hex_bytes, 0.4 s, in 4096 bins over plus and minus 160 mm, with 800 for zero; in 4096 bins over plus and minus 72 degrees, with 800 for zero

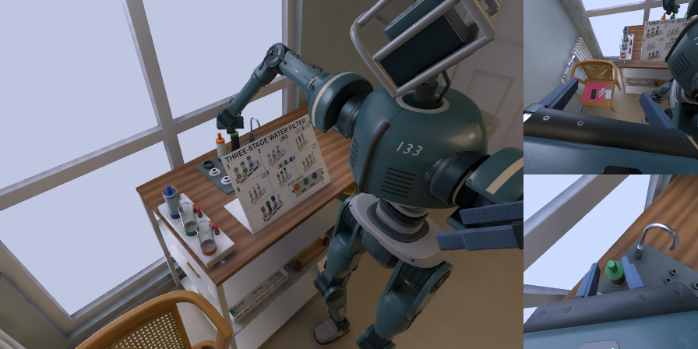R -163 728 1216, -1 64 77, 100 0 2, 40. L 243 318 263, -70 60 39, 67 38 63, 110. Base. Camera 882, -3 64 77, 100 4 0

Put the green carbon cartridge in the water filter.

7F380484D803804805F10800800800800800800000800800800
